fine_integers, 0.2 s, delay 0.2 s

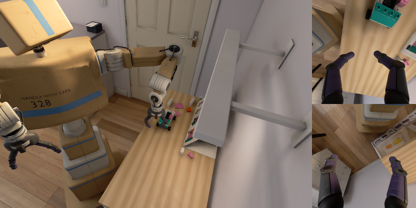R 283 -121 1043, 0 0 -100, 0 100 0, 126, tips 0 -74 146, 0 74 147. L 236 413 895, 0 -1 -100, 50 87 -1, 49, tips 0 33 146, 0 -32 147. Base. Camera 762 106 1660, -62 36 -70, 46 89 5
28282,-12145,104283,4,-31384,32,12610,0,-7441,14611,0,7365,14673,23649,41331,89463,8033,30326,-103,4864,0,3309,14641,0,-3215,14654,0,0,0

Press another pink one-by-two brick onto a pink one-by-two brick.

28235,-12144,104298,0,-31404,36,12610,0,-7436,14613,0,7360,14675,19269,45680,89771,5247,31000,-22,4829,0,3317,14638,0,-3228,14648,5,-15,0
